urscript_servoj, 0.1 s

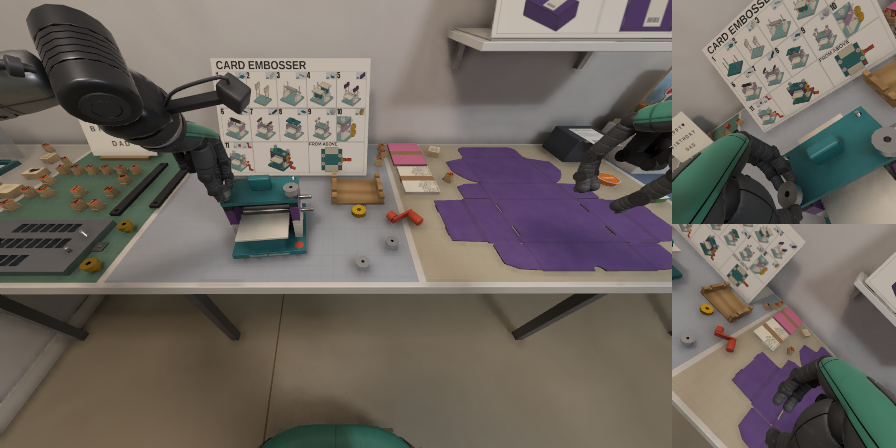R joints 109 99 -64 129 -83 79 -160, 421 -339 214, 0 0 -100, 98 21 0, 24, tips 15 27 125, 23 66 126, 6 67 126, -10 41 66, -21 39 59. L joints 123 63 -94 125 69 -84 71, 516 200 148, 0 1 -100, -99 -17 0, 20, tips 15 -27 124, 24 -62 125, 6 -62 125, -10 -43 56, -22 -42 51. Torso joints 150. Base. Head 0 32. Camera 198 0 388, 69 0 -72, 0 -100 0
servoj([1.9107, 1.7327, -1.1242, 2.2447, -1.4565, 1.3844, -2.7960]) # right
rq_move(191) # right
set_thumb([0.015, 0.027, 0.125]) # right
set_index([0.023, 0.066, 0.126]) # right
set_middle([0.006, 0.067, 0.126]) # right
set_ring([-0.010, 0.041, 0.066]) # right
set_little([-0.021, 0.039, 0.059]) # right
servoj([2.1496, 1.1071, -1.6434, 2.1749, 1.2057, -1.4609, 1.2452]) # left
rq_move(203) # left
set_thumb([0.015, -0.027, 0.124]) # left
set_index([0.024, -0.062, 0.125]) # left
set_middle([0.006, -0.062, 0.125]) # left
set_ring([-0.010, -0.043, 0.056]) # left
set_little([-0.022, -0.042, 0.051]) # left
set_torso([0.150])
set_base([0.000, 0.000, 0.0000])
set_head([-0.0014, 0.5528])

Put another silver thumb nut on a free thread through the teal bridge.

servoj([1.9103, 1.7317, -1.1246, 2.2441, -1.4572, 1.3842, -2.7961]) # right
rq_move(190) # right
servoj([2.1479, 1.1075, -1.6440, 2.1748, 1.2040, -1.4589, 1.2466]) # left
rq_move(199) # left
set_thumb([0.015, -0.026, 0.124]) # left
set_index([0.024, -0.063, 0.126]) # left
set_middle([0.006, -0.063, 0.125]) # left
set_ring([-0.010, -0.042, 0.056]) # left
set_little([-0.021, -0.042, 0.051]) # left
set_base([0.000, 0.000, 0.0003])
set_head([0.0007, 0.5529])
